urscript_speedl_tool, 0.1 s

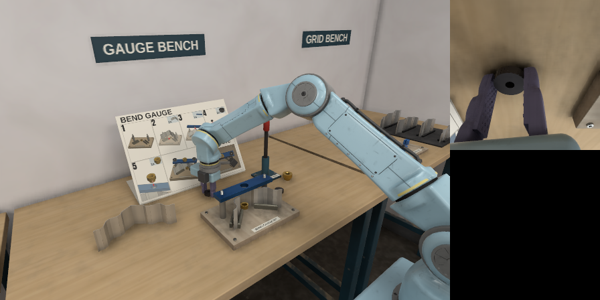R -60 476 768, 1 100 0, 75 -1 -66, 29. Camera 492, -1 39 92, 100 3 0

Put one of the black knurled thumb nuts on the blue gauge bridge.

speedl(in_tool([-0.004, 0.011, -0.141, 0.00, 0.00, -0.35]), a=5)
rq_move(254)
